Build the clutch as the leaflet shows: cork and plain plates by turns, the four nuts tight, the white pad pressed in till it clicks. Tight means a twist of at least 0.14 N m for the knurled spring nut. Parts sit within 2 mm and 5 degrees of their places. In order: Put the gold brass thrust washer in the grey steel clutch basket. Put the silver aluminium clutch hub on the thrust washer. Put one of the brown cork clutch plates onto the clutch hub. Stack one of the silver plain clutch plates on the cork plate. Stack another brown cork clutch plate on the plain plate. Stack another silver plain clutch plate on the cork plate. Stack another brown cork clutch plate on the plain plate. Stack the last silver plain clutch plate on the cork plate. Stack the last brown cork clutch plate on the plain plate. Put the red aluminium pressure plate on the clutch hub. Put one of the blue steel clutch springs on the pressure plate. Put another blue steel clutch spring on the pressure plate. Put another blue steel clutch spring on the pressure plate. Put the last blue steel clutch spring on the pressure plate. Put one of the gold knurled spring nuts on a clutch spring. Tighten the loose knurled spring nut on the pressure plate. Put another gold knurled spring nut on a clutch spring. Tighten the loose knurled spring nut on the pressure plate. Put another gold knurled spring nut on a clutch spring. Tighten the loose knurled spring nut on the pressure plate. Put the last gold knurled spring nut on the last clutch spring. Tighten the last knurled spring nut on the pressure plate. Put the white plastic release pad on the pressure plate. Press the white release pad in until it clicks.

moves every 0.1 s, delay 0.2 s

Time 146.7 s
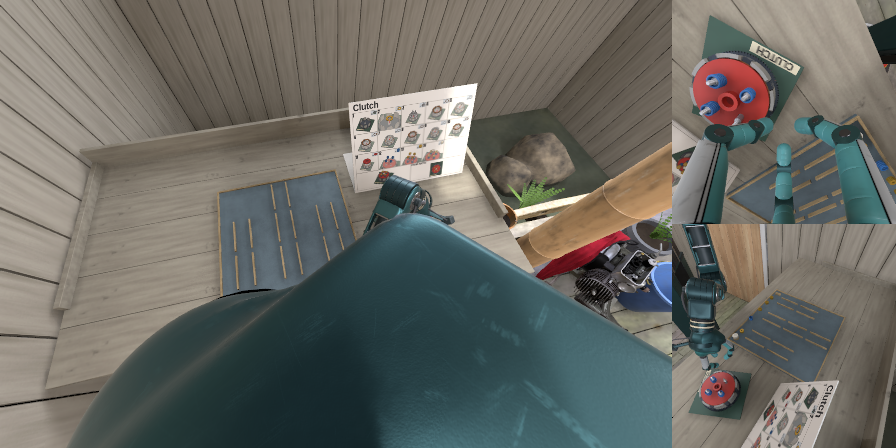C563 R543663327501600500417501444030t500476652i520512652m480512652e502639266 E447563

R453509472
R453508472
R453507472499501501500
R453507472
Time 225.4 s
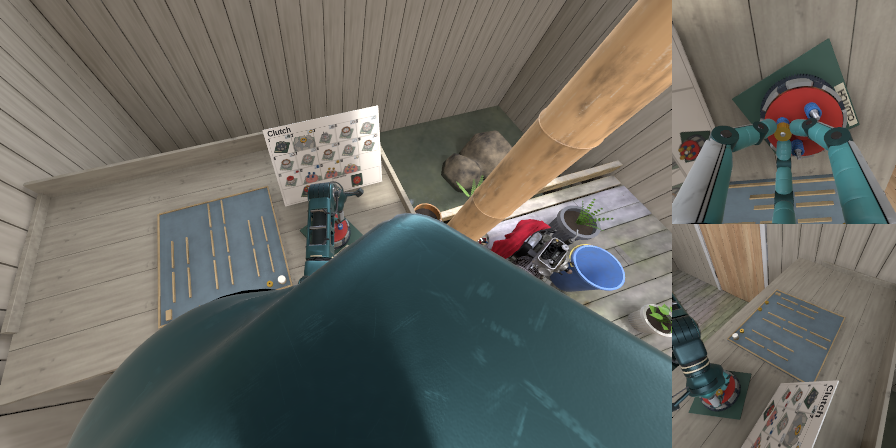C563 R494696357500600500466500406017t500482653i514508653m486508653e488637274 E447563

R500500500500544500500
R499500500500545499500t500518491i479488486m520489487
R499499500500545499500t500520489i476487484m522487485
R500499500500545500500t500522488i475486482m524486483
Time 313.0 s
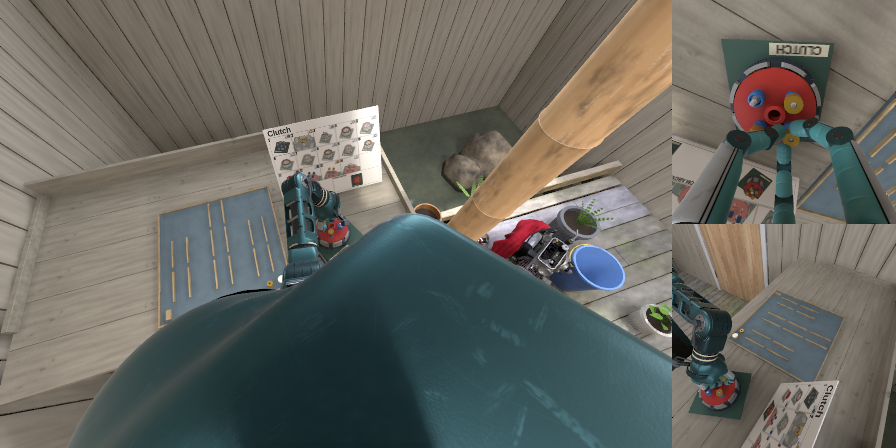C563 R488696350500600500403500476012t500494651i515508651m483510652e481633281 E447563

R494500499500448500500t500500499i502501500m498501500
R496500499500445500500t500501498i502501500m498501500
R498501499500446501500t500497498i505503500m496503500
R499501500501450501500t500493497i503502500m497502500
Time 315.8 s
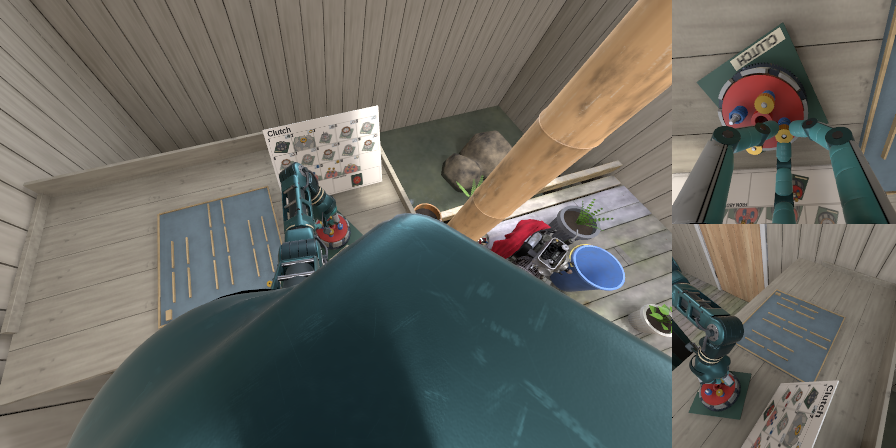C563 R486696350500600501408500539016t500484652i514508651m486508651e480625293 E447563

R500499500499525501500
hold
hold
hold
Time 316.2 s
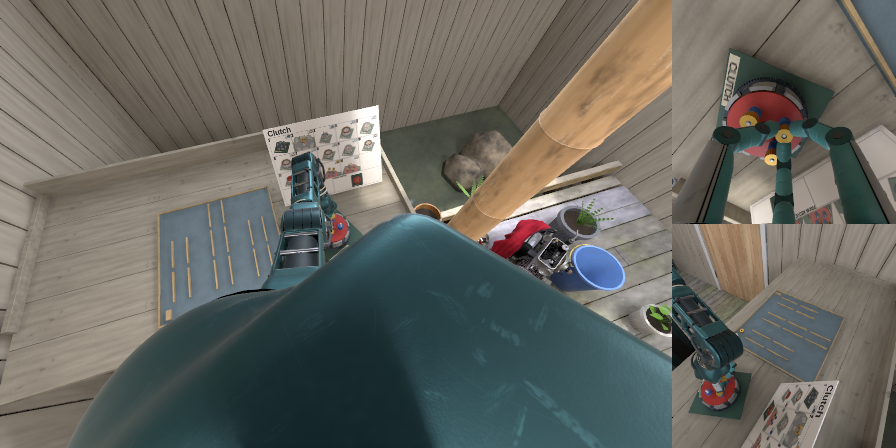C563 R486696350501600500447501585016t500484652i514508651m486508651e482615303 E447563

hold
R500499500500499500500t500506497i493495496m507495496
R500499500500494500500t500502499i497498499m503498499
R499500501501476500500t500499500i501500500m499500500
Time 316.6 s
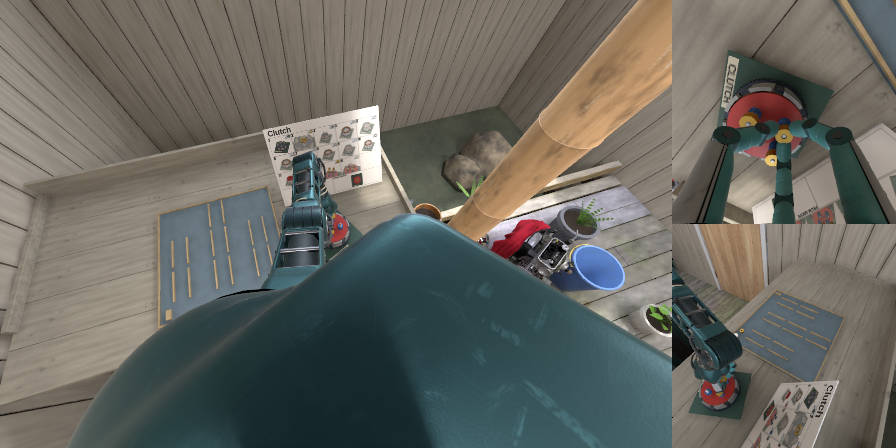C563 R486696350500600500447500585016t500484652i514508651m486508651e482614304 E447563

R499500500501456501500t500499500
R499500499500447500500t500499500i501501500m498501500
R500500499500446499500t500499500
R500500500500446500500
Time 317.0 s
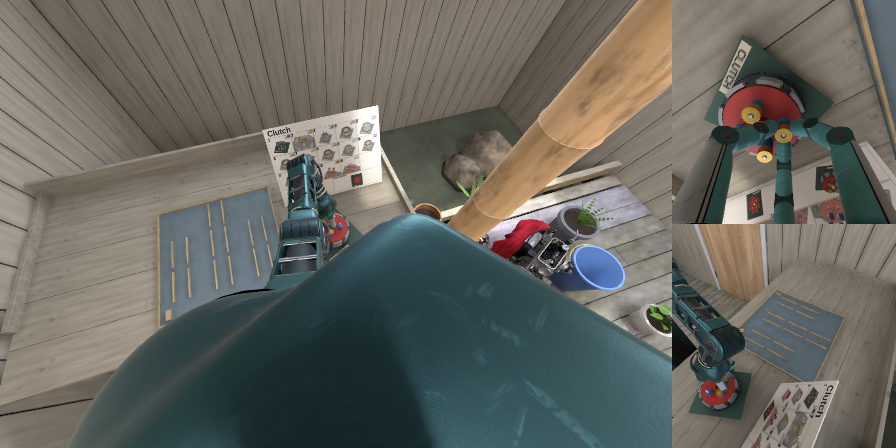C563 R486696350499600500421499561019t500482652i515509652m485509652e480620298 E447563

R500501499500445500500
R500501499501445500500
R500500499501446500500
R500500499500446500500i501500500
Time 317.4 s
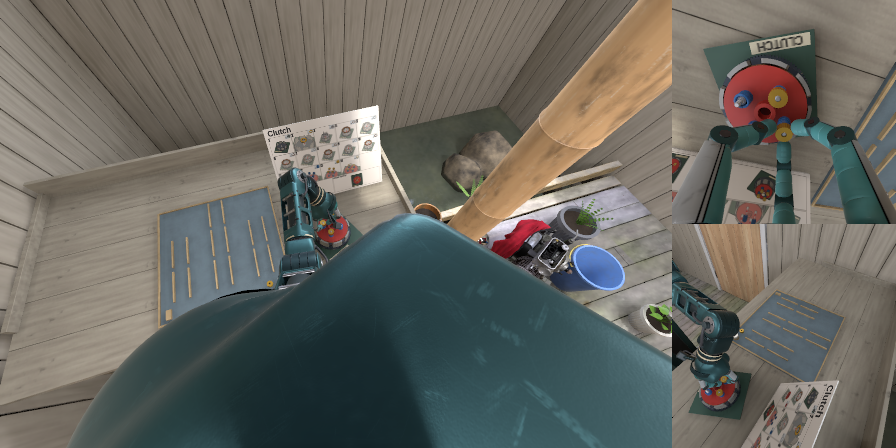C563 R486696350499600499401499484022t500481652i516509652m483510652e480632283 E447563

R500500499500446500500
R501501499501447500500
R501501500501450500500
R501500501501468500500
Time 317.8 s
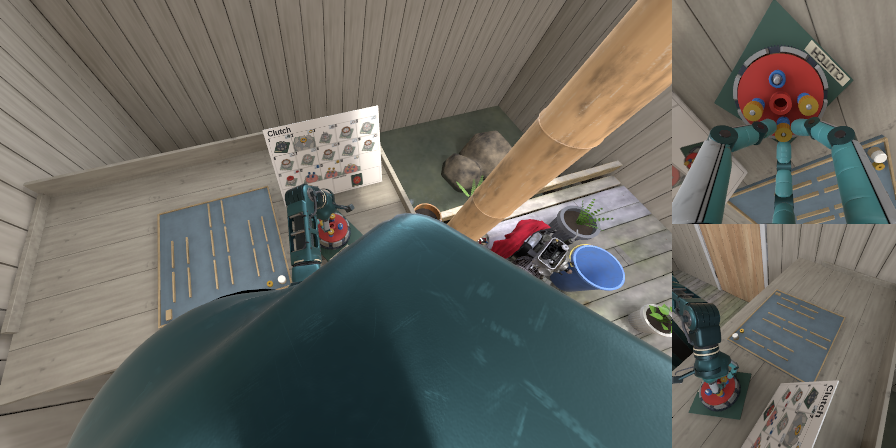C563 R486696350500600499444499417022t500481652i517510652m483510652e484638271 E447563

R500499501501488500500t500499500m499501500
Ri501501500
Rt500498500
hold
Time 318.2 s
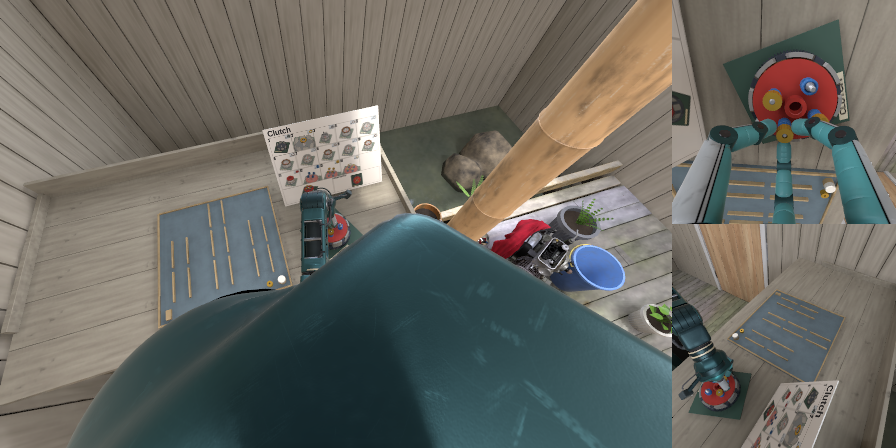C563 R486696351500600500489500401022t500481652i517510652m483510652e487640267 E447563

hold
R501501499
R501501498
hold
hold
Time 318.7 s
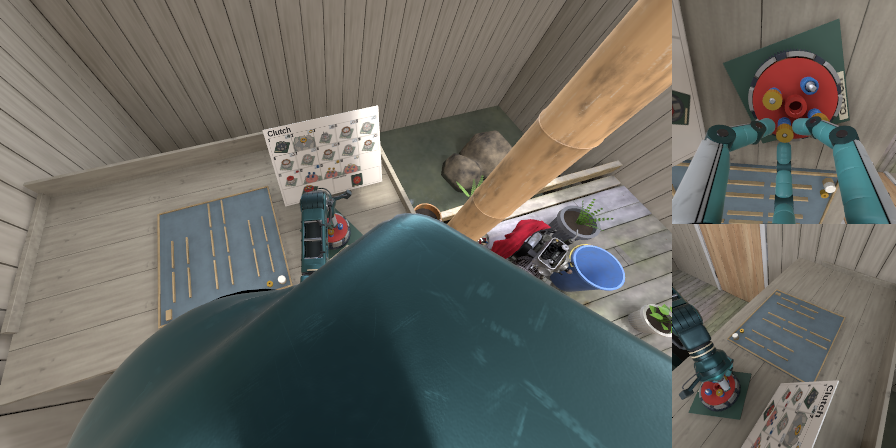C563 R486696350500600500489500401025t500479652i518510652m482510652e487640267 E447563

hold
Rt500504500i497498500m503498500
hold
R500500500500501500500t500504500i497498500
R500500500500502500500t500501500i499499500
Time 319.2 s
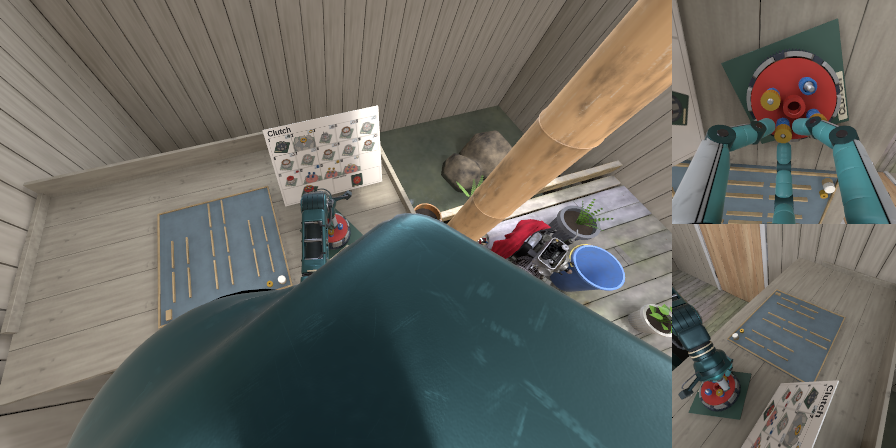C563 R486696350500600500489500401024t500479652i517510652m483510652e487640266 E447563

R500500500500505500500t500503498i496497497m505497497
R500500499500512500500t500505497i494496496m507496496
R500500499499528500500t500506498i493496497m507496497
R500499500499544501500t500506498i495497498
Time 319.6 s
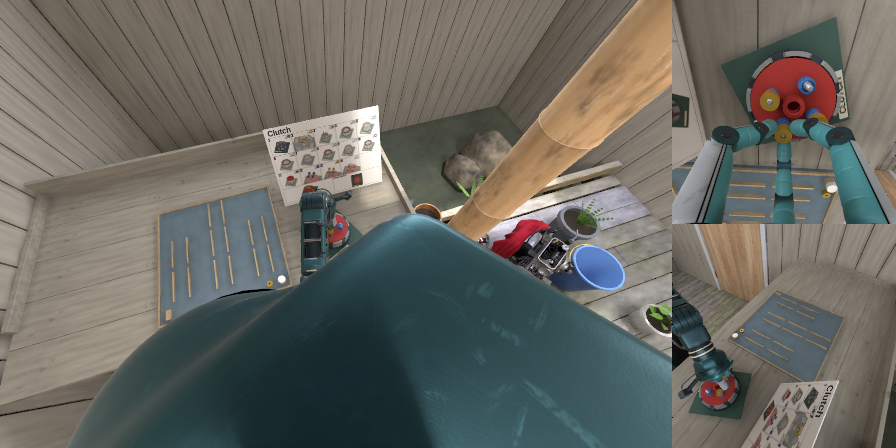C563 R486696350500600500485500401019t500482652i515508652m485509652e487640266 E447563

R499499500500551500500t500507498i494497498m507496497
R499500500500553499500t500507497i493496497m508495496
R500500500500553499500t500508496i492495496m509494495
R500499500500553500500
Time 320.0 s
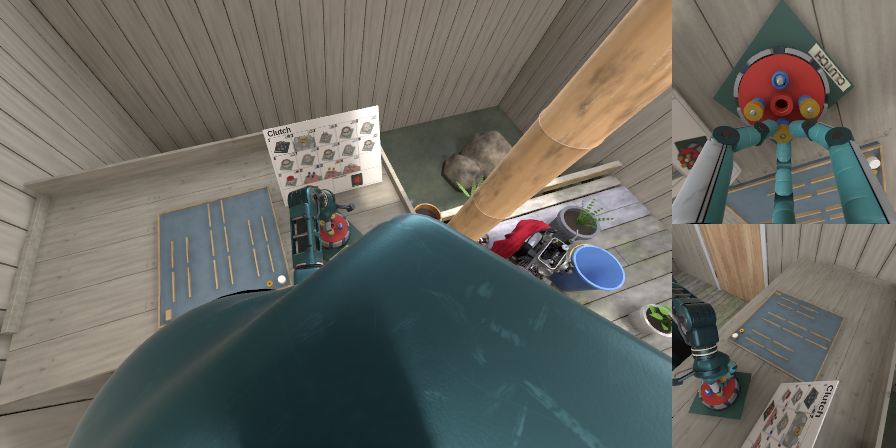C563 R486696350499600500434499425017t500483652i514508651m486508652e484638271 E447563

R500499500500553500500
R500500501500553500500
R500500500499553500500
R500499500499552500500
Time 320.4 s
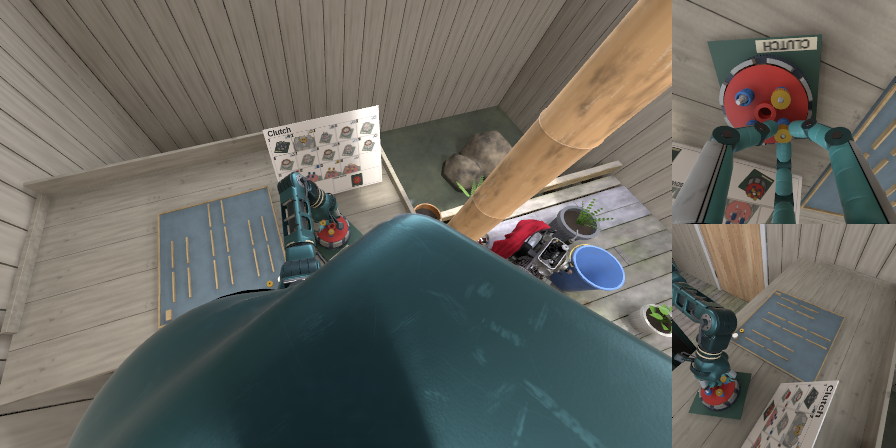C563 R486696350500600500400500495016t500483652i513508651m486508651e480631284 E447563

R500499500499552500500
R501499500500549500500
R501499499500531500500
R501499499499511500500
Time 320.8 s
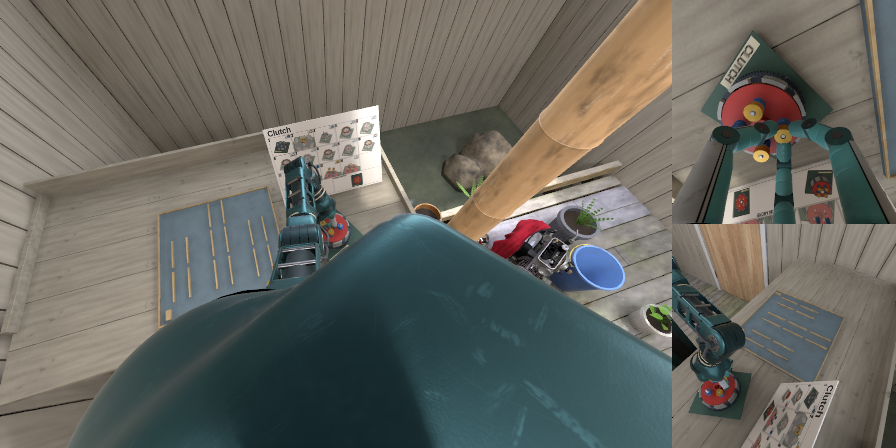C563 R486696350500600500426500567016t500483652i513508651m486508651e481620299 E447563

Rt500506498i494496497m508495496
R500499499500500500500t500505498i495497498m506496497
Rm506496497
Rm506496497
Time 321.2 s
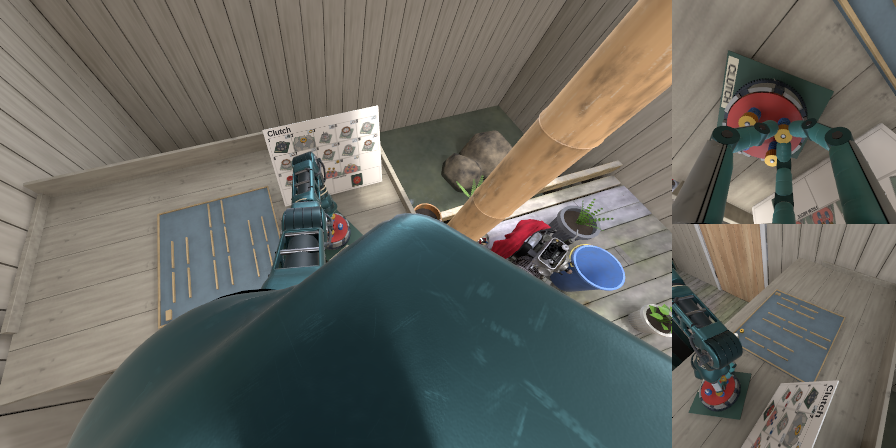C563 R486696350500600500447500585016t500483652i513508651m486508651e482614304 E447563

Rt500504498i496498498m505497498
R500500500500499500500t500501499i499499499m502499499
R500500500500494500500t500499500i501500500m499500500
R500500500500476500500t500499500m499501500
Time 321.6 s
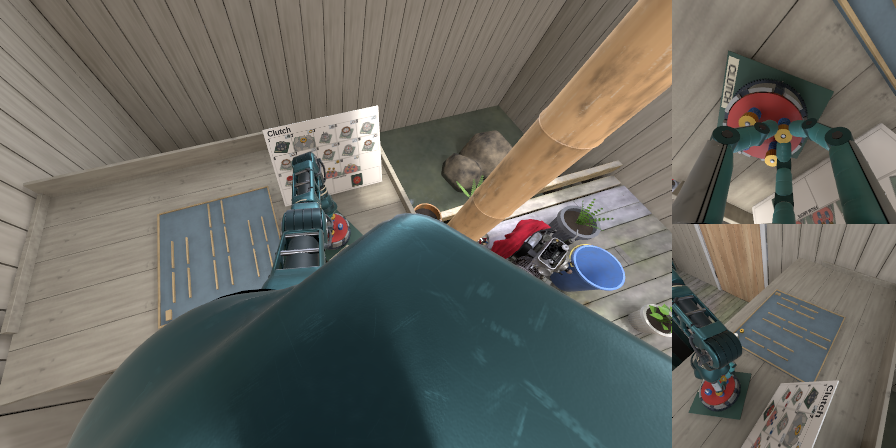C563 R486696350500600500447500585017t500483652i514508652m486508652e482615303 E447563

R500500500501456500500t500498500i501501500m498501500
R500500499501447500500
R500500499500446500500
R500500499500446500500
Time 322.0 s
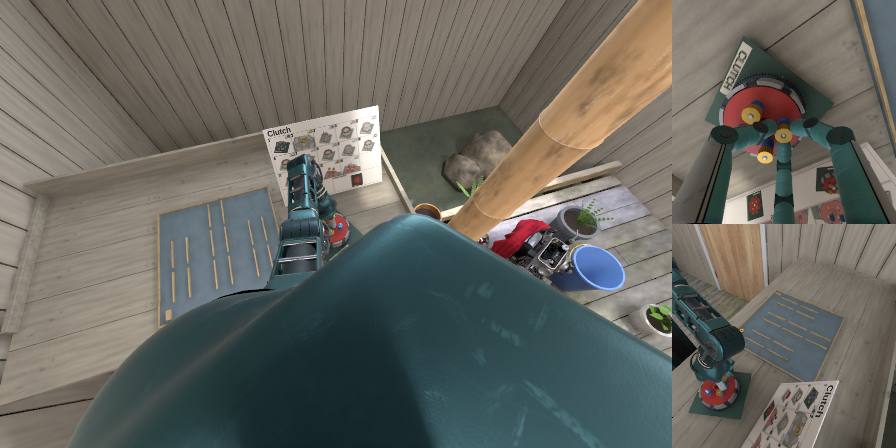C563 R486696350500600500421500561020t500481652i516509652m484509652e480621297 E447563

R500500499500445500500
R500500500501445499500i501501500
R500500500501446500500t500499500i502501500m499501500
R500501499500446500500
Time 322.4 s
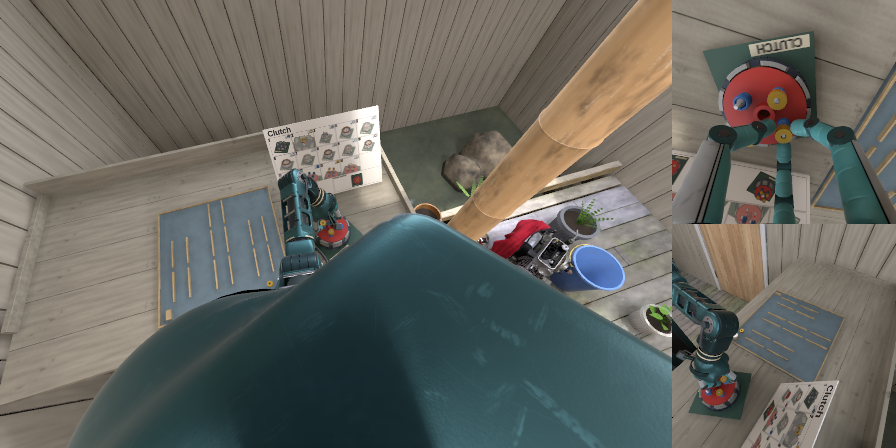C563 R486696350499600499401499484022t500480652i516509652m483510652e480632283 E447563

R500501499500446500500
R500500499501447500500
R500500500501450501500
R501500501501468501500
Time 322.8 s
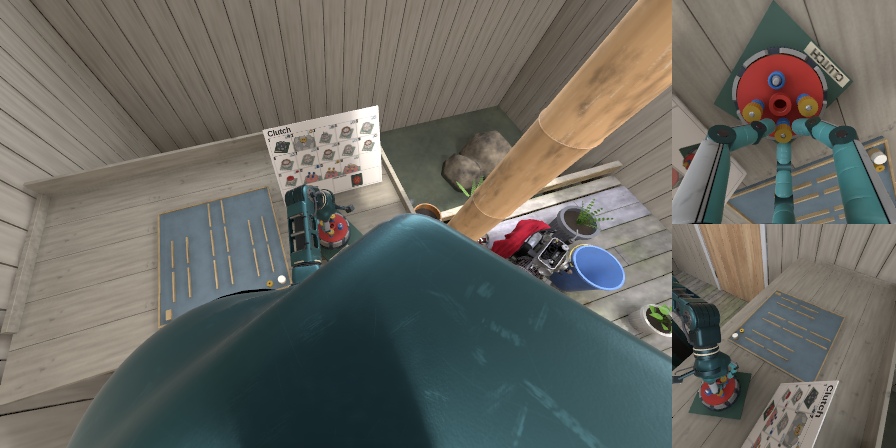C563 R486696350500600499444499417025t500479652i518510652m482510652e484638270 E447563

R501500501501488501500i501501501
hold
R499501499500500500500
hold
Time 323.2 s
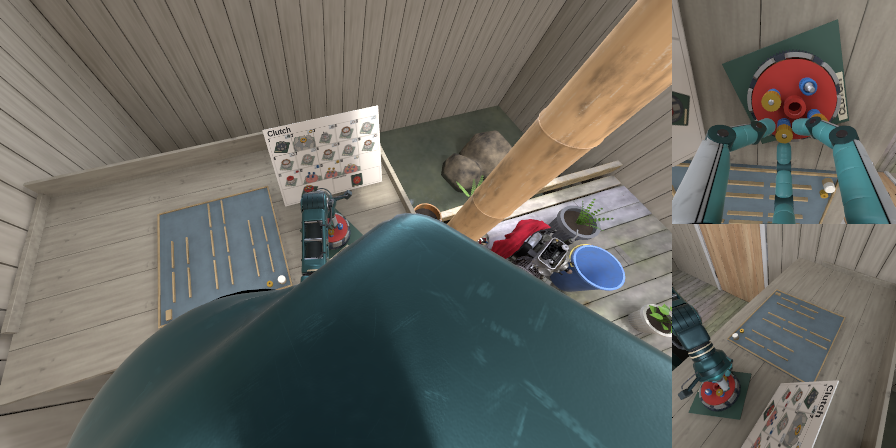C563 R486696350500600501489500401025t500479652i518510652m482510652e487640266 E447563

Rt500501501i498499500m501499501
Rt500504501i495497500m503498501
Rt500505500m504498500
R500500500499501500500t500503499i497498499m503498499
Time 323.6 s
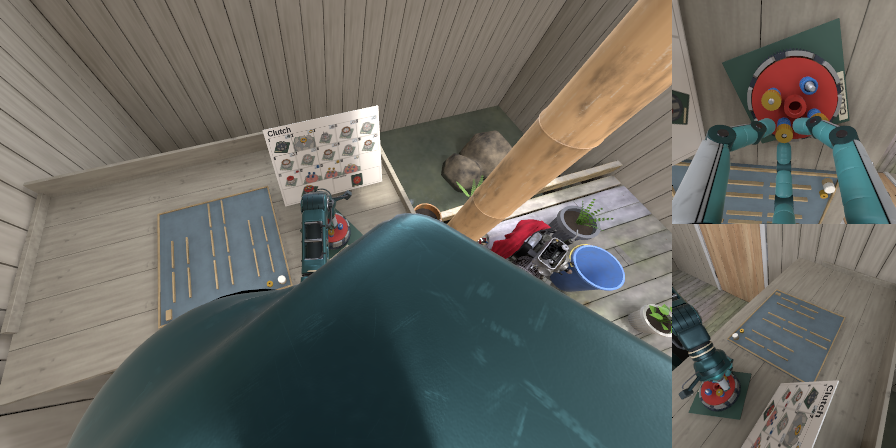C563 R486696350500600501489501401025t500479652i518511653m482510652e487640266 E447563

R500500500499502500500t500505498i493496497m507496497
R500500500500505500500t500507497i492495496m508495496
R500499500500511500500
R500499499500526500500
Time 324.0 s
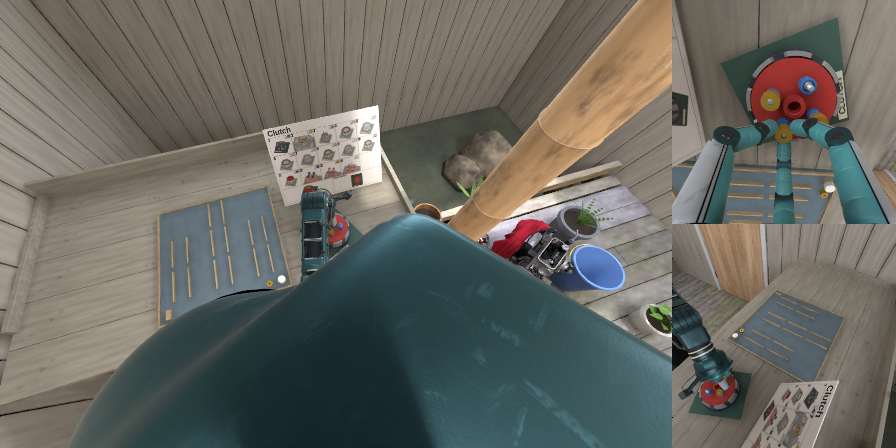C563 R486696350500600500488500401018t500483653i515508653m485508652e487640267 E447563

R500500499500543500500
R499500500500551500500i492495496
R499500500500553500500t500507496i491495495m509495495
R500500501500553500500t500508496i490494495m510494495
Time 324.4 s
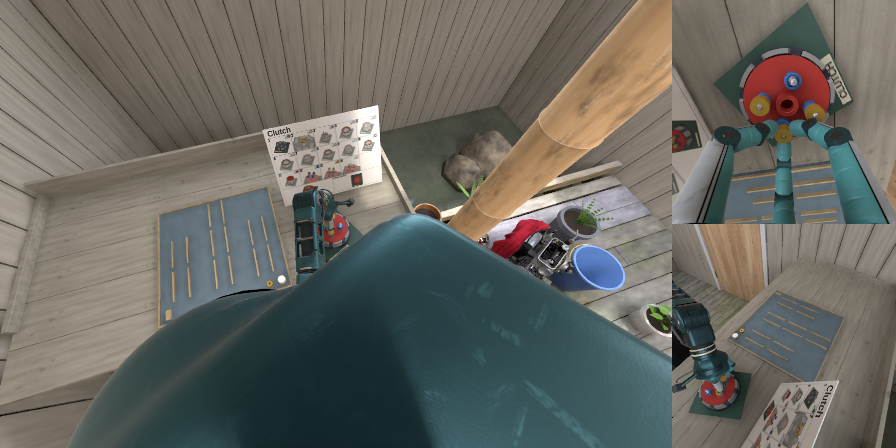C563 R486696350499600500452500412016t500483652i514508652m486508652e485639269 E447563

R500499501500553500500t500509496i490494494
R500499500499553499500
R500499500499553500500
R500499500500553500500i490494495
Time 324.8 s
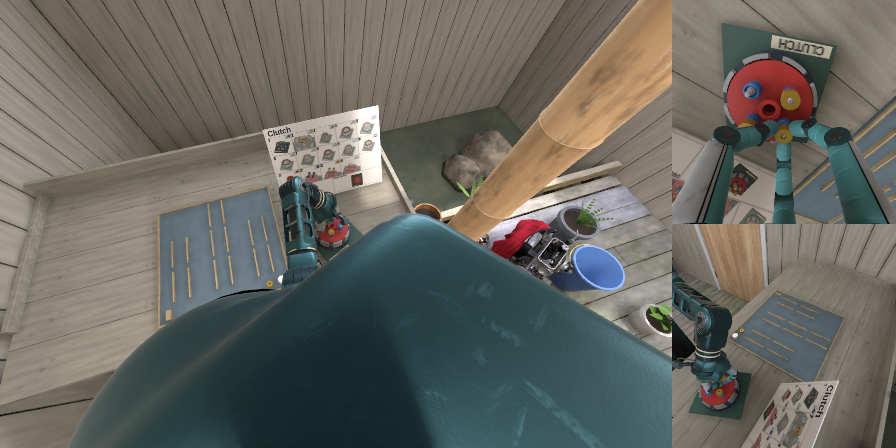C563 R487696350499600501404499473016t500484652i514508652m486508652e481634280 E447563

R500499500500552500500
R500499500499552500500
R500499500499550500500
R500499500499533500500
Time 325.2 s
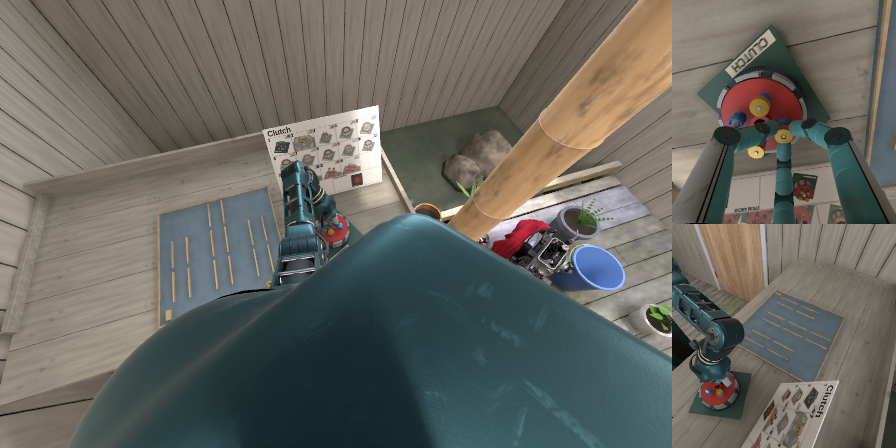C563 R486696350500600501413499550016t500484652i514508652m486508652e480624294 E447563

R501499499500513500500
Rt500507497i492495495m509494495
R500499499t500505498i493496497m507495497
hold
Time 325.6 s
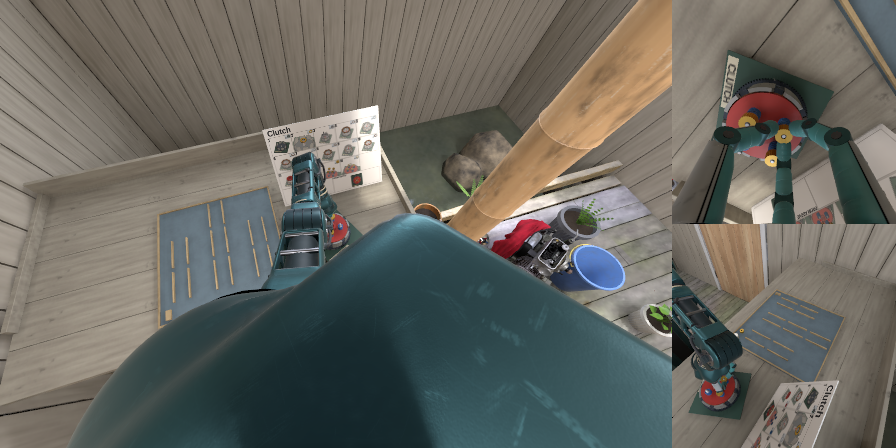C563 R486696350500600500447500585016t500484652i514508652m486508652e482615303 E447563

hold
R500500500500499500500t500503499i496498498m504497498
R500500500500494500500t500501500i499500500m501500500
R500500500500475500500t500499500i501500500m499500500
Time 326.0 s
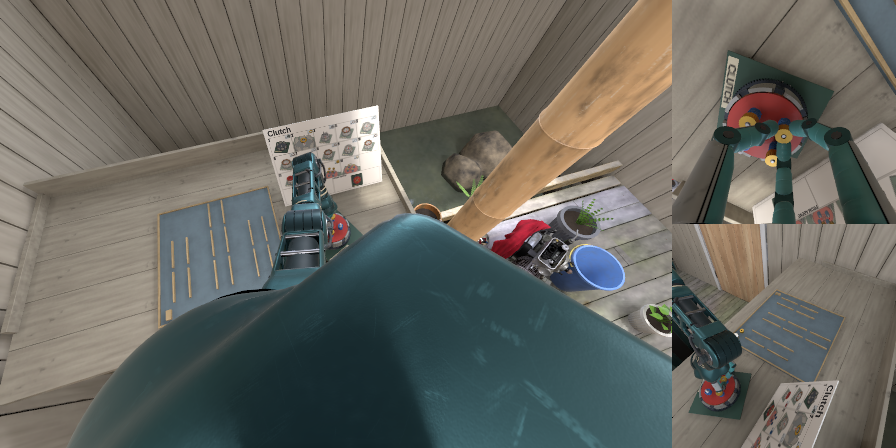C563 R486696350500600500447500585016t500483652i514508652m486508653e482616303 E447563

R500500500500456500500t500498500i501501500m498501500
R499500499500448500500t500498499i501501499
R499500499500446500500t500498499i502501499m497501499
R500500499500445500500m498501500
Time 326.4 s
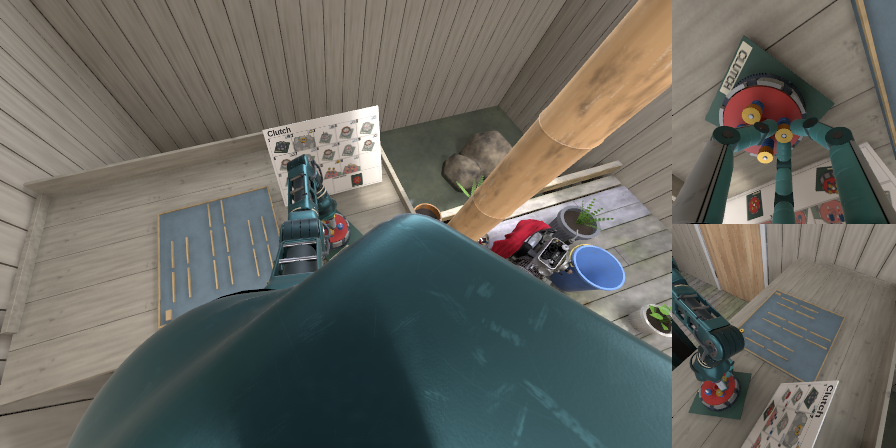C563 R486696350500600500421500561020t500481653i516509653m485509653e481621298 E447563

R500500499500445500500t500499500m498501500
R500500499501446500500
R500500499501446500500i501501500
R501501499501446500500
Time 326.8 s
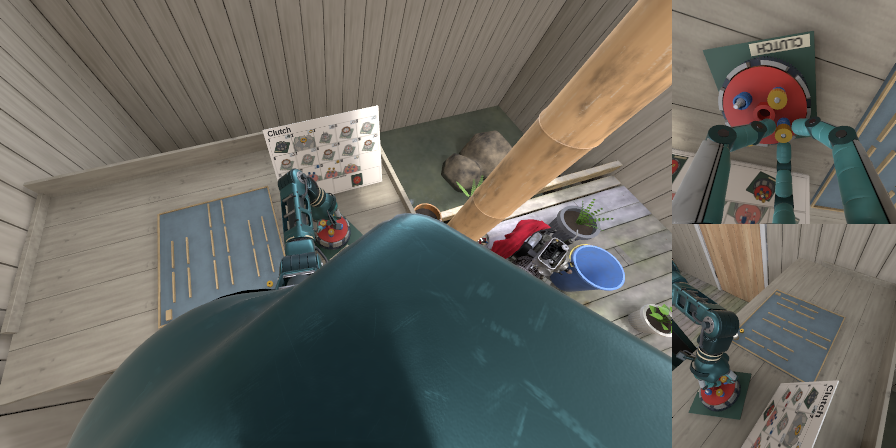C563 R486696350499600499401499484024t500480652i517510652m482510652e480632283 E447563

R500501500501446500500
R500500500501447500500t500499500
R501500500500451500500
R501500500501467500500i500500501
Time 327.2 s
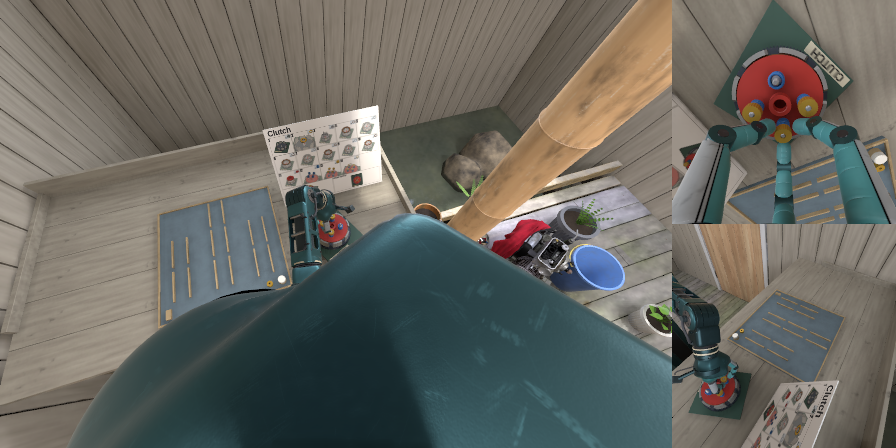C563 R486696350500600499444499417025t500479652i518511652m482510652e484638270 E447563

hold
R500501500500498501500
hold
Ri498499500m501499500
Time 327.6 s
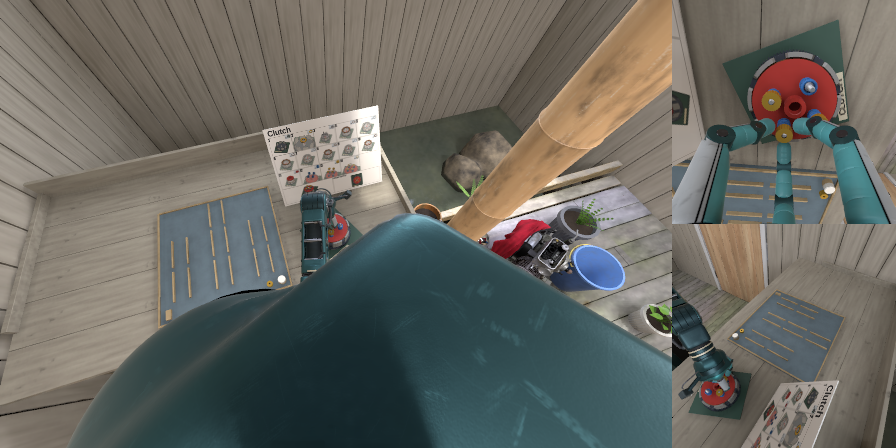C563 R486696350500600501489501401026t500479652i519511653m482510652e487640266 E447563

R500500499t500504501i495497500m504498500
hold
R500500499500501500500t500505500m504498500
R500500500500502500500t500501499i496498498m503498499
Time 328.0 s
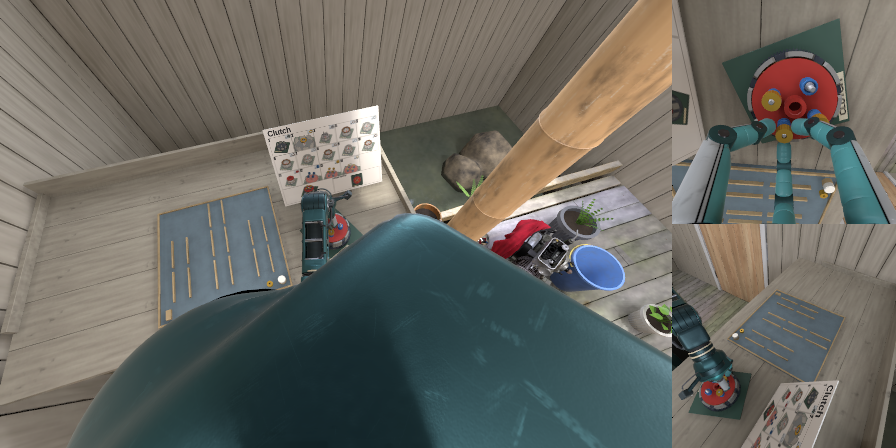C563 R486696350500600500489500401021t500481653i516509653m484509653e487640266 E447563

R500500500499505500500t500504497i492496495m507496496
R500500500500510500500t500507496i489494494m511494494
R499500500500524500500t500508496
R499500500500541500500t500507497
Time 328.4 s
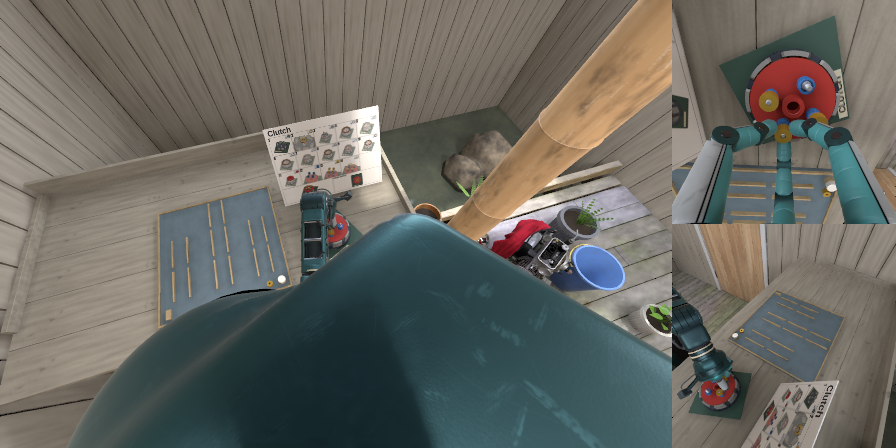C563 R487696350500600500484500401017t500482652i514508652m485508652e487640267 E447563

R499500500500551500500
R500499500500553500500
R500499500499553500500
R500499501499553499500
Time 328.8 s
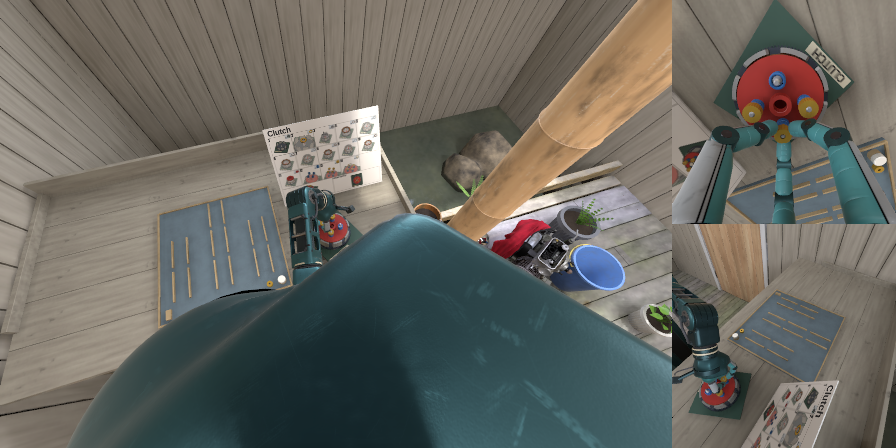C563 R486696350499600500430500429016t500483652i513508652m486508652e484638271 E447563

R500500501500553499500
R500500500500553500500
R500499500500553500500
R501499500499553500500
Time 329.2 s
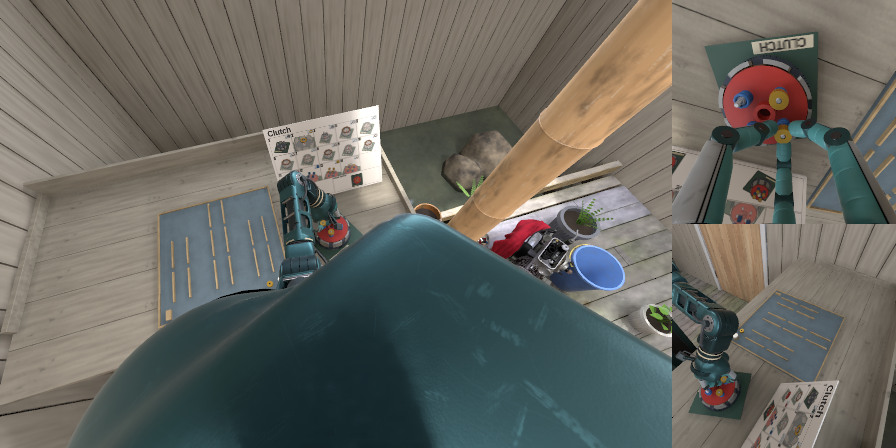C563 R486696350500600501400500501016t500483652i513508652m486508652e480631283 E447563

R501499500499552500500
R501499500499551500500
R501499499500535500500
R501499499500514500500
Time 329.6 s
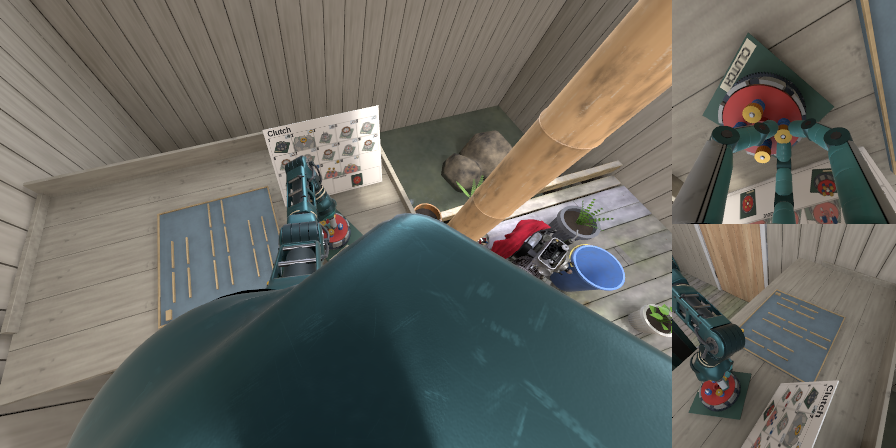C563 R486696350500600500430500571016t500483652i513508652m486508652e481620298 E447563

hold
R500500500500500501500
Ri491494495m509493494
hold
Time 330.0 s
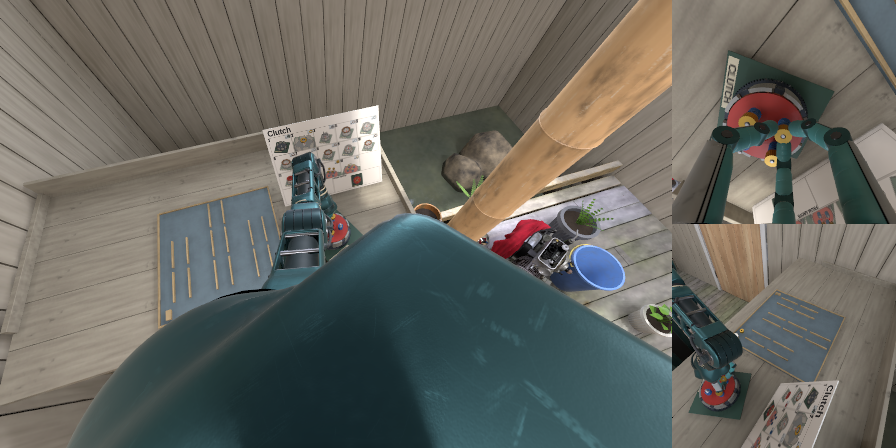C563 R486696350500600500447500585016t500483652i513508652m486508652e482615303 E447563

hold
Ri491494495m509493495
R500499500
Ri491494495m509493495
Ri491494495m509493495
Ri491494495m509493495
Ri491494495m509493495
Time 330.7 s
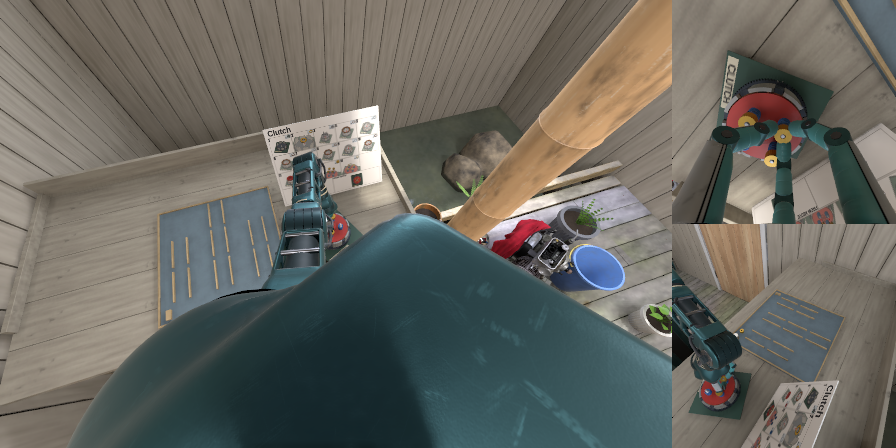C563 R486696350500600500447500585016t500483652i513508652m486508652e482615303 E447563

Ri491494495m509493495
Rt500504498i495496497m506496497
R500499500500499500500t500501500i499499500m501499500
R500500500500489500500t500499500i501500500m499500500
R500500500500469500500t500499500i501501500m499501500
R499500500500453500500t500498499i501501499m498501499
R499500499501447500500
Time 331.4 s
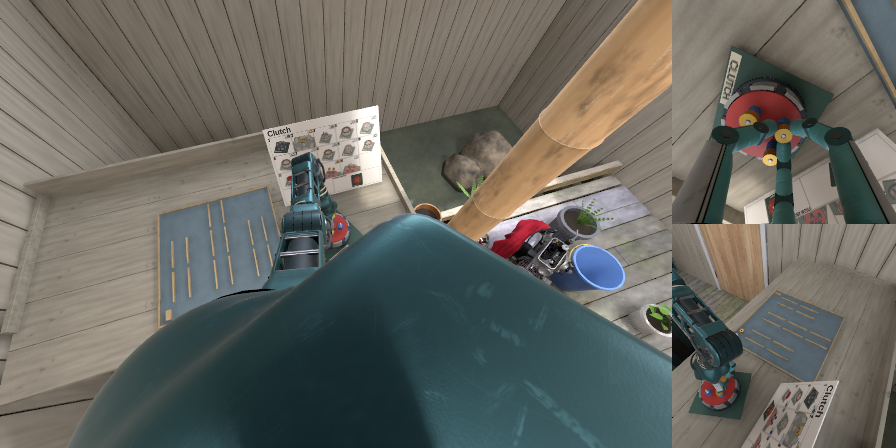C563 R486696350499600500437500577019t500481652i515509653m485509652e482616302 E447563

R500500499501446500500t500499500
R500500499500445499500
R500500500500445499500t500501500
R500501499501445500500i501501500
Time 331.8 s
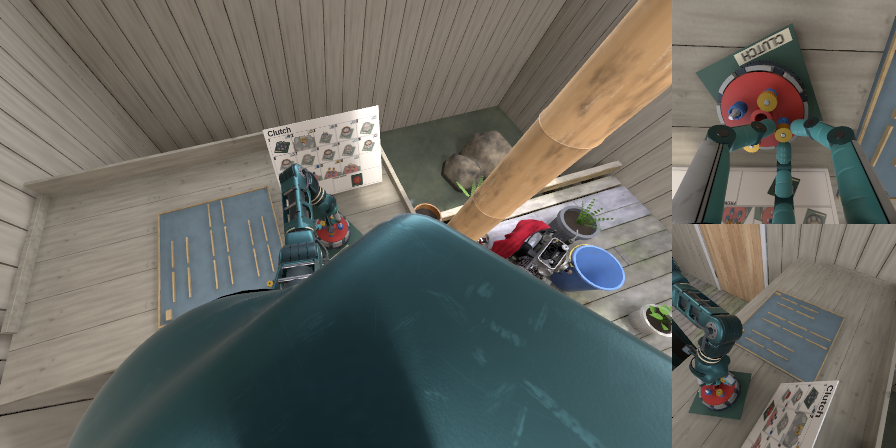C563 R486696350499600500400499509022t500480652i516509652m483510651e480628289 E447563

R500501499501446500500
R501500499500446500500i501501500
R501500499500446500500t500499501m500500501
R501500500501448501500m499500501
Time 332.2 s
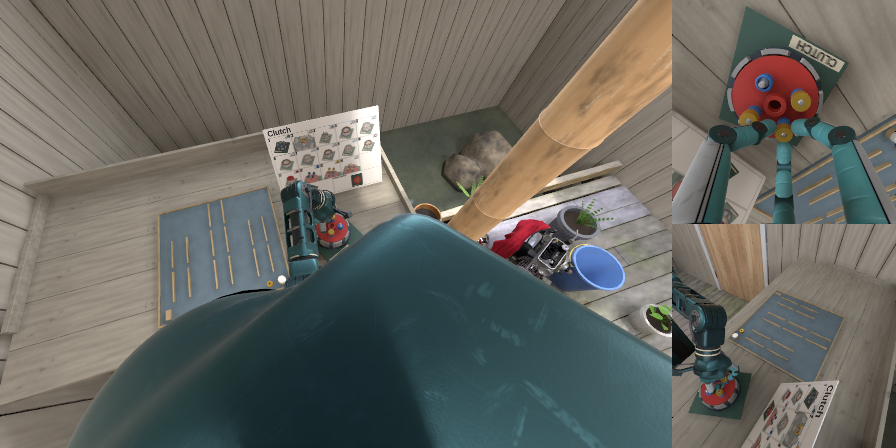C563 R486696350500600499426500433023t500481652i517510652m483510651e482636275 E447563

R500500500501455501500i501501501
R500500500501474500500t500499500
R500500500501491500500
hold
